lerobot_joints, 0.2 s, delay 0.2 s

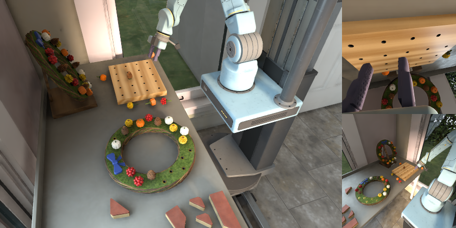R joints 89 39 44 133 15 13 -88, 360 -255 86, 45 22 -87, -26 96 11, 40. Torso joints 513. Base. Camera 644 758 724, -25 -68 -69, -94 34 0
{"j1.pos": 88.8, "j2.pos": 38.7, "j3.pos": 43.7, "j4.pos": 133.4, "j5.pos": 15.5, "j6.pos": 13.0, "j7.pos": -88.3, "grip.pos": 55, "t1.pos": 512.7, "forward.pos": 0.0, "left.pos": 0.0, "turn_left.pos": 0.0}

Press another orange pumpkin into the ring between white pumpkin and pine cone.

{"j1.pos": 106.2, "j2.pos": 52.2, "j3.pos": 49.0, "j4.pos": 120.3, "j5.pos": 1.2, "j6.pos": 29.8, "j7.pos": -108.1, "grip.pos": 55, "t1.pos": 512.7, "forward.pos": 0.1, "left.pos": 0.1, "turn_left.pos": 0.0}
